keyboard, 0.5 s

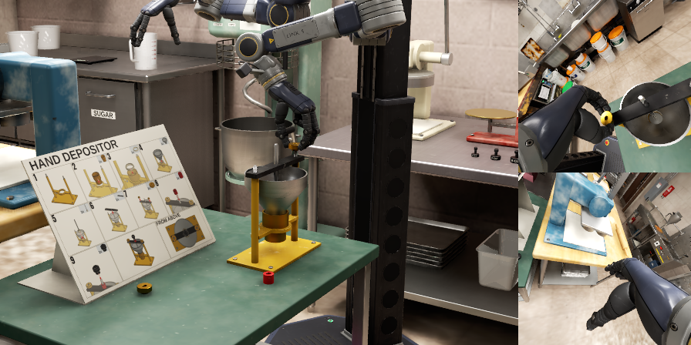R -283 222 2223, 0 100 0, -89 0 -45, 96, tips 15 -12 123, 21 106 124, 4 106 125, -13 107 122, -28 104 102. L 81 399 1736, 0 100 0, -90 0 43, 23, tips 15 -28 124, 24 -66 125, 7 -66 125, -10 -43 56, -22 -41 51. Base. Camera 1419, 0 26 97, 100 0 0

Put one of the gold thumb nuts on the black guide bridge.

L> f8 x15
